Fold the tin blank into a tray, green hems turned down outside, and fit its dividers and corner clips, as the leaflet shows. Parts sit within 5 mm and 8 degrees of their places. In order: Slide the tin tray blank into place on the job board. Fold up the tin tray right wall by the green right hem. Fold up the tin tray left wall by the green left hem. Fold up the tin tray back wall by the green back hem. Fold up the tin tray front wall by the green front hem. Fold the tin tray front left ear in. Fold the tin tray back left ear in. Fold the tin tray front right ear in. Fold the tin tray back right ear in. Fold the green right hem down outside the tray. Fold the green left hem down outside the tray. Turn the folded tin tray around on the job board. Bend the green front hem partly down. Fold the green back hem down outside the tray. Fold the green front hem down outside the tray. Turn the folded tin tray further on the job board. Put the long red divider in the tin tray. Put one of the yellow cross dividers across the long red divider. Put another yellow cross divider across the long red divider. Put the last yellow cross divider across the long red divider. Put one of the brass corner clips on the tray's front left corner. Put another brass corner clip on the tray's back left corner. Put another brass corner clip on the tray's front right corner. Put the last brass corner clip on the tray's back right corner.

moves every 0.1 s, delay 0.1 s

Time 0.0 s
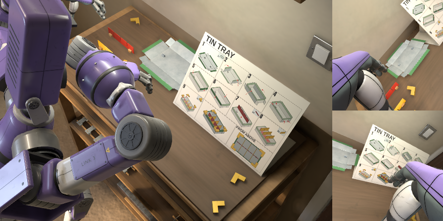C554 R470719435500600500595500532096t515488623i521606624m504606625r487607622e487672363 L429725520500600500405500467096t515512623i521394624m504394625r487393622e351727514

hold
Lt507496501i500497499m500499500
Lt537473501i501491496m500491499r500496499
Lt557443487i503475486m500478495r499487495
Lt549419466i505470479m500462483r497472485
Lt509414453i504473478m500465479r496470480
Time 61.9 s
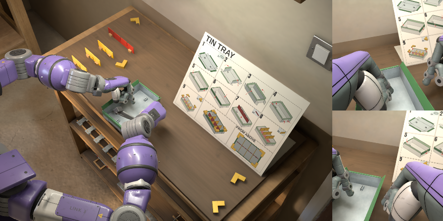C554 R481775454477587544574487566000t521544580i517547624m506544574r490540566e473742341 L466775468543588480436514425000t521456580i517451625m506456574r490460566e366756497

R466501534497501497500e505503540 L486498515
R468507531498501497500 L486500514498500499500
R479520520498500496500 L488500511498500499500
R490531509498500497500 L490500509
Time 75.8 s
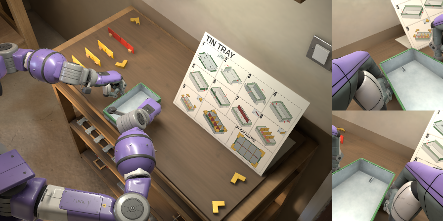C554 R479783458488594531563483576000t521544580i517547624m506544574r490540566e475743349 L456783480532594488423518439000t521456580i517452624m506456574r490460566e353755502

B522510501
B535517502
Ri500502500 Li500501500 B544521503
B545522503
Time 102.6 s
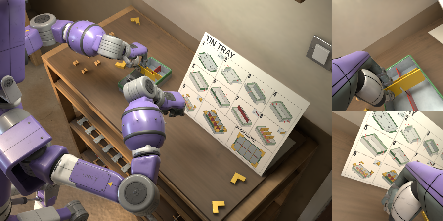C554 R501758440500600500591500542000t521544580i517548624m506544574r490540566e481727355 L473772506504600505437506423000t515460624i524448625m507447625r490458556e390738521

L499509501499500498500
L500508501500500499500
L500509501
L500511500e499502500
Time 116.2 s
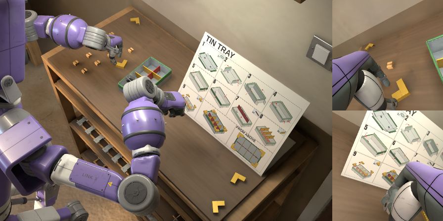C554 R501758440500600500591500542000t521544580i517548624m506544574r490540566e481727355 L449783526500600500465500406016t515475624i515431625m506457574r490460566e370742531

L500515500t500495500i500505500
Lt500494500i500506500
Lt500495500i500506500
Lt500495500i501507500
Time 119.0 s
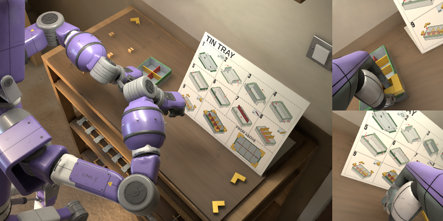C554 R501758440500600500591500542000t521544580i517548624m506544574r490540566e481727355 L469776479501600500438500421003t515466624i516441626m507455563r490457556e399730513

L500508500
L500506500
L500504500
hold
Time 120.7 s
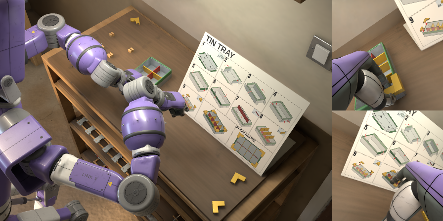C554 R501758440500600500591500542071t515488623i515606624m506544574r490540566e481727355 L469779479501600500438501421003t516466624i516441626m507455563r490457556e399732513

R510504481500504500500t500510501i500495501 Lt501494498i501506498
R520508461500508500500t500515501i500490501 Lt500500501i500501500
R523509452500509500500t500515501i500488501 Lt500501500i500499500
R523509454500509499500t500512500i500487500 Lt500501500i500498500
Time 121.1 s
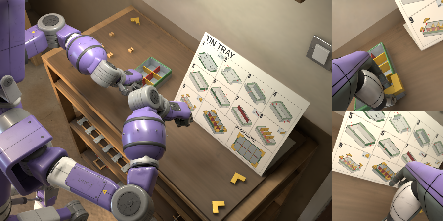C554 R507760429499600500594500535055t516500624i515597625m506544574r490540566e477728348 L469779479501600500438501421005t516468625i516440626m507455563r490457556e399732513

R523509456500509499500t500513500i500487500 Lt500502499i500498499
R523509455499509500500t500513500i500487500 Lt500502500i499497500
R522509454499509500500t500512500i500487500 Lt500505500i499495500m500501504r500501504
R523509453500509500500t500505500 L499497501t500503500i500497500r500501505
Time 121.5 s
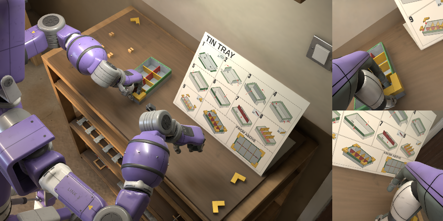C554 R517764409500600500598500522031t515515625i515581625m506544574r490540566e468728335 L469780479501600500438500421009t515470624i515437626m507455563r490457556e399732513

R523509454500509500500t500505499i500493499m500500499r500500499e480500480 L497482503t500504500i500496500m500501508r500501505
R523509454500509500500t500498500i500499500m501500500r501500500e482502484 L492468508500501500500m500500505r500501505
R522508456500509499500t500502500i500497500m500500501 L480474520500504500500m500499504r500501505
R522509455500510499500t500506499i500494499m500500499 L469485532500507500500m500500502e461489530
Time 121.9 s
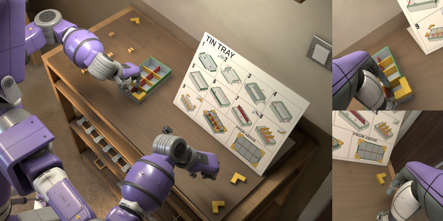C554 R527768389500600500600500509024t515520624i515573625m506544574r490540566e459728326 L466771482501600500437501422015t515474624i515432626m507456570r490459563e398729515

R522509455499509500500t501518496i502483496m500500497r499500498 L464492537500508500500m500500502
R520508458499508500500t499500500i500501500m500500501r499500500 L464494536500508501500m500500502
R514506473500505499500t500506499i500495500m499500500r500500499 L463494537500508501500m500500502
R505502491500502499500t499492502i498508502m500500502r500500501 L463494537500507501500
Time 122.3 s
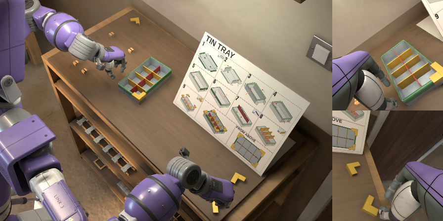C554 R536772370500600500600500496011t515528623i516566624m506543573r490540565e454727322 L451767498501600500428501430015t515474624i515432626m507456573r490459566e378727528

R500500500r500500501 L464494537500507501500e442499516
L463493538500508500500e438498511
L464493537500508500500e440499505
L464493537500507501500
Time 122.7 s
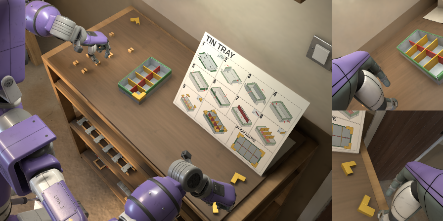C554 R536772369500600500600500495018t515523624i515570625m506543574r490540566e453727322 L435764514501600500421501439015t515474624i515432626m507456574r490459566e352727536

L464494536500507501500
L464494537500507500500
L463493538500508500500
L464493537500508500500
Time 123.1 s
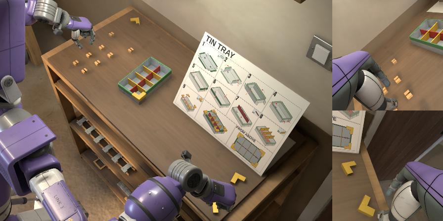C554 R536772369500600500600500495019t515523624i515571625m506543574r490540566e453727322 L419762530501600500414501448015t515474624i515432626m507456574r490459566e327728534

L464493537500507500500
L466494535500507501500
L479496522
L493499507500502500500
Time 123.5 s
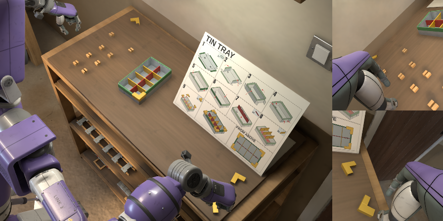C554 R536772369500600500600500495019t515523624i515571625m506543574r490540566e453727322 L404759546501600500409500458015t515474624i515432626m507456574r490459566e310728528

L500500500
R500500500
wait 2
R499519503500496500500
R498537506500493500500t500503500i500499500e499504499
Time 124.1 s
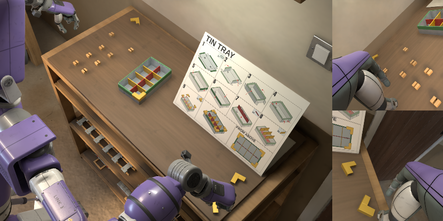C554 R536772369500600500600500495019t515523624i515571625m506543574r490540566e453727322 L403759546501600500409501459015t515474624i515432626m507456574r490459566e308728527

R498538505t500506500i500496500
R500527502
R500515500t500505500i500496500
Rt500504500i500496500
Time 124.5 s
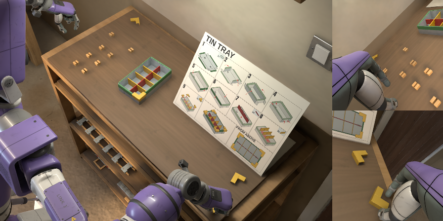C554 R536787371500600500600500501013t515527624i515568625m506543574r490540566e454728322 L403759546501600500409501459015t515474624i515432626m507456574r490459566e309728528

Rt500504500i500496500
Rt500504500i500496500
Rt500504500i500496500
Rt500504500i500496500
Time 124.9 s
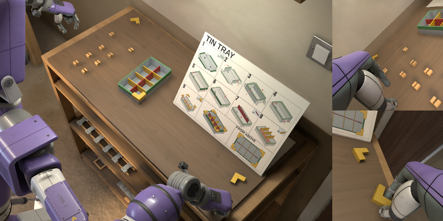C554 R536788371500600500600500501006t515532624i515563625m506543574r490540566e454728322 L403759546501600500409501459015t515474624i515432626m507456574r490459566e309728528

R500498500t500502500i500498500
R500485500t501504499i501496499m500500499
R499472502500499500500t501508497i501492497m500500497r500500498
R493466511500498500500t501511496i502489496r500500497
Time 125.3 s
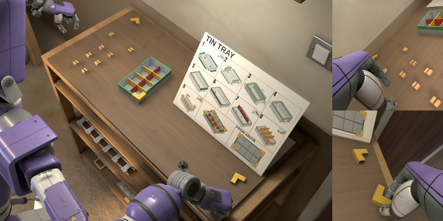C554 R536785371500600500600500501003t515534625i515562626m506543574r490540566e453727322 L403759546501600500409501459015t515474624i515432626m507456574r490459566e309728528

R485469522500496501500m500500497r500500497
R478481532500494501500t501511497m500500497r500500497
R474494539500492500500m500500497r500500497e506502504
R471499543500491500500m500500497r500500497e509504506
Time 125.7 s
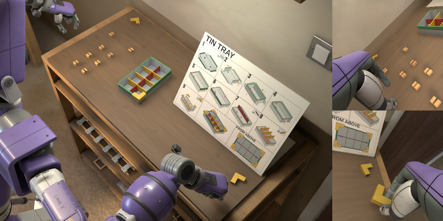C554 R530773380500600500600500507002t515535624i516560625m507544570r490540562e454727322 L403759546501600500409501459015t515474624i515432626m507456574r490459566e309728528

R470499544500491500500e512503509
R470500544500492500500m500500497r500501497e515502511
R470500544500492500500
R471500543501492501500m500500497r500501498
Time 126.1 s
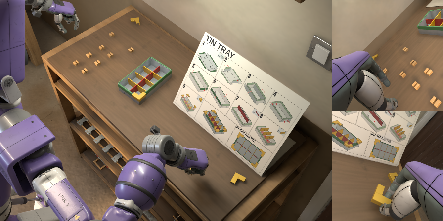C554 R517772399501600500598499520002t515535624i516561625m507544567r490540559e459728326 L403759546501600500409501459015t515474624i515432626m507456574r490459566e309728528

R471500542501491501500
R471500543500491500500m500501498r500501499
R471500544500492500500
R471500544500492501500
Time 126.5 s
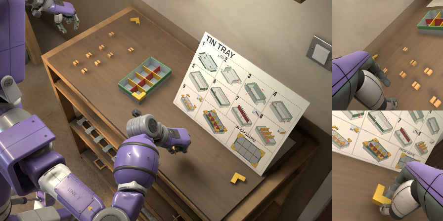C554 R504772418501600500595499532002t515535624i516561625m507544564r490542557e468729335 L403759546501600500409501459015t515474624i515432626m507456574r490459566e309728527

R470499543500491501500m500501499r500501499
R470499543500491500500e524501540
R471500543500492500500 Le499497501
R471499543501492500500
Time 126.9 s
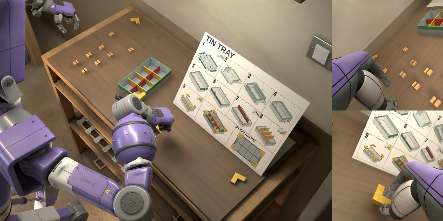C554 R491772437500600500590500544003t515535624i516561625m507545563r490543556e479731351 L403759546501600500409501459015t515474624i515432626m507456574r490459566e309729528

R470500544501491500500
R471500543500491500500
R471499544500491500500
R470499544500492500500
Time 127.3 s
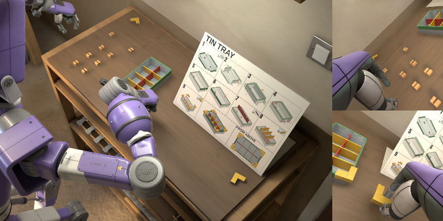C554 R478772456501600500583499555003t515535624i516561625m507546563r490543556e486730372 L403759546501600500409501459015t515474624i515432626m507456574r490459566e308727527

R470500544501492501500
R471500542501492500500
R471500542500491500500
R472504541500492500500
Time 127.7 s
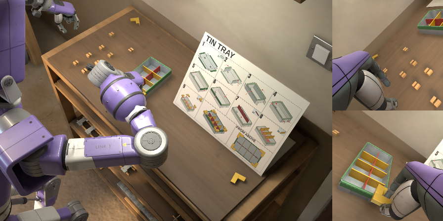C554 R465772475500600500576499565003t515535624i516561625m507546563r490543556e487731395 L403759546501600500409501459015t515474624i515432626m507456574r490459566e308727527

R476508536501493500500
R484507522
R495502506
hold
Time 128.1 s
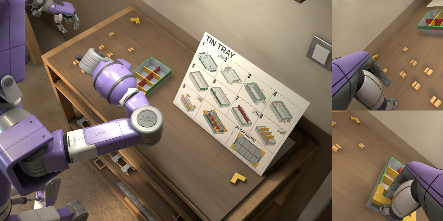C554 R455774490500600500569500572003t515535624i516561625m507546563r490543556e484733412 L403759546501600500409501459015t515474624i515432626m507456574r490459566e308727527

hold
hold
hold
R502504501
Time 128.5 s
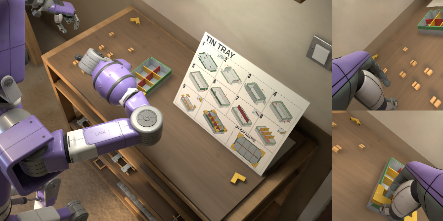C554 R455774490500600501569499572003t515535624i516561625m507546563r490543556e484733411 L403759546501600500409501459015t515474624i515432626m507456574r490459566e308727527

R502508501500501500500
R501510500
R500509500
R501508500
